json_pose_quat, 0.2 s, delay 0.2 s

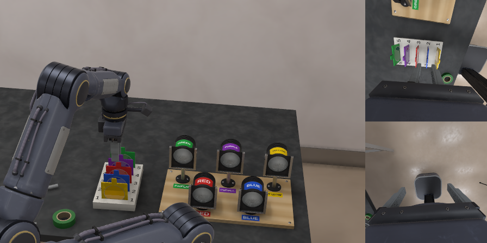R 445 2 270, 0 0 -100, 0 -100 0, 110. L 193 691 152, 0 0 -100, 4 -100 0, 26. Camera 496 -711 1116, -7 86 -51, 99 10 3
{"right": {"position": [0.445, 0.002, 0.270], "rotation": [0.001, 1.000, 0.000, -0.001], "gripper": 0.110}, "left": {"position": [0.193, 0.691, 0.152], "rotation": [0.001, 1.000, 0.021, 0.001], "gripper": 0.026}}

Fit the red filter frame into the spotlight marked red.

{"right": {"rotation": [0.000, 1.000, 0.000, -0.001]}, "left": {"position": [0.193, 0.720, 0.129], "rotation": [-0.003, 1.000, 0.017, 0.001]}}
